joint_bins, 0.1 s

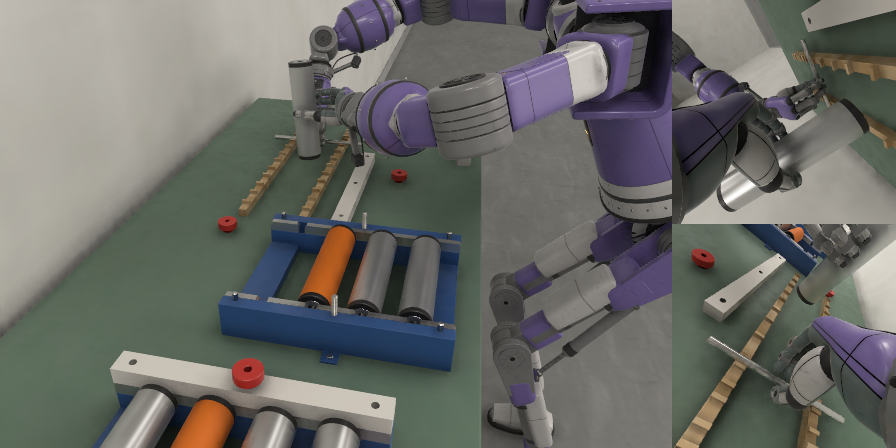R joints 122 28 -116 59 -36 56 100, 603 -110 831, 0 0 -100, 0 100 0, 18, tips 15 30 124, 23 63 126, 6 63 125, -10 40 66. L joints 115 55 -106 114 -52 -12 43, 588 55 955, 95 -26 -15, 28 96 9, 42, tips 15 -18 125, 21 -74 125, 4 -75 125, -13 -74 121. Torso joints 367. Base. Camera 303 1131 1345, 18 -84 -51, -98 -21 1

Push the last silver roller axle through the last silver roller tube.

130 127 124 128 133 127 126 39 127 122 130 128 129 129 128 129 129 128 128 130 128 128 128 128 128 128 128 72 128 128 128 128 128 128 128 128 128 128 128 128 128 128 128 128
